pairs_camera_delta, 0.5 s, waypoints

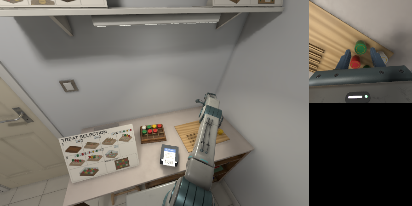R 429 129 1056, 0 76 65, 60 -52 61, 50. Base. Head -14 40. Camera 855, 0 -77 -64

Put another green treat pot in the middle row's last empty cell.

position x=+3 y=+24 z=+18 | base forward=+0 left=+0 turn_left=+0.0
